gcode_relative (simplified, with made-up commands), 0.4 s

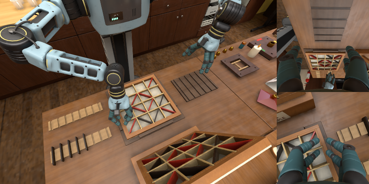R 533 -194 73, 36 -13 -92, -35 -94 -1, 15, tips 19 -16 131, 19 16 131, -19 16 131, -19 -16 131. L 448 232 172, 0 -30 -95, 100 0 0, 112, tips 19 66 131, 19 -66 131, -19 -66 131, -19 66 131. Base. Camera 767 -214 622, -51 22 -83, 42 91 -1

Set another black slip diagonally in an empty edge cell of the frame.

T1 G91 G1 X9.4 Y-92.7 Z0.0 A-0.2 B-0.3 C10.4 S15.3
T2 G91 G1 X-0.1 Y-0.4 Z0.2
